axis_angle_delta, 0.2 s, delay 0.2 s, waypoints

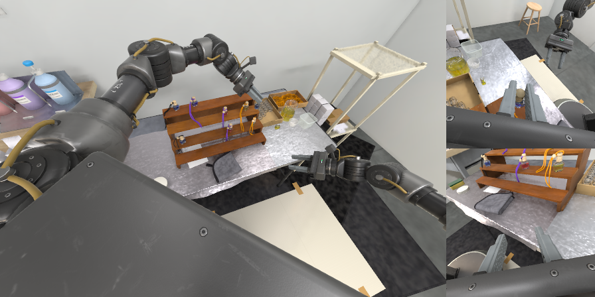R 543 -99 122, 2 88 -47, 100 -3 0, 48. L 685 138 278, 4 -82 -57, -100 -5 1, 15. Camera 114 32 696, 51 26 -82, 45 -89 0

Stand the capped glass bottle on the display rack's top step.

right position: -0.1 -0.5 0.2; rotation: 0.00 0.00 -1.00 3.5
left position: 7.2 6.5 0.0; rotation: 0.00 -0.02 1.00 18.0; gripper: 0.0
